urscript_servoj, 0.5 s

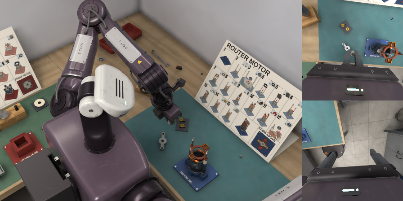R joints 4 141 -7 97 -80 51 96, 368 -492 338, 0 0 -100, 0 -100 0, 110. L joints 128 37 -113 134 -73 8 7, 393 122 172, 26 2 -97, 5 -100 -1, 12. Torso joints 735. Base. Camera -169 -537 1269, 39 53 -75, 81 -59 0
servoj([0.0733, 2.4687, -0.1282, 1.6946, -1.4050, 0.8833, 1.6776]) # right
rq_move(0) # right
servoj([2.2339, 0.6473, -1.9641, 2.3312, -1.2668, 0.1315, 0.1166]) # left
rq_move(228) # left
set_torso([0.735])
set_base([0.000, 0.000, 0.0000])

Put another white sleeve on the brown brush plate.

servoj([0.0733, 2.4699, -0.1249, 1.6964, -1.4061, 0.8849, 1.6804]) # right
servoj([2.2978, 0.2882, -1.8602, 2.1455, -1.2120, 0.2941, 0.3187]) # left
rq_move(254) # left
set_base([0.000, 0.000, 0.0001])
